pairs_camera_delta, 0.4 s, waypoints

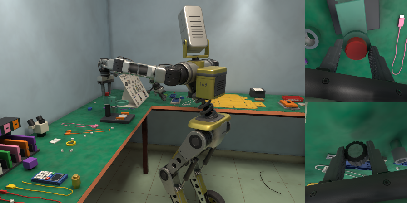R 96 -25 1992, 45 77 45, -47 -22 85, 36. L -321 -60 1571, 2 97 26, -55 22 -80, 45. Base. Camera 540, -1 -97 -26

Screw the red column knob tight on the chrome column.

R: position x=+0 y=+0 z=+0 rotation rx=-0.1 ry=+0.0 rz=-0.1 grip=-34 | L: position x=+0 y=+0 z=+0 rotation rx=-0.8 ry=-52.2 rz=-14.1 | base forward=+0 left=+0 turn_left=+0.0
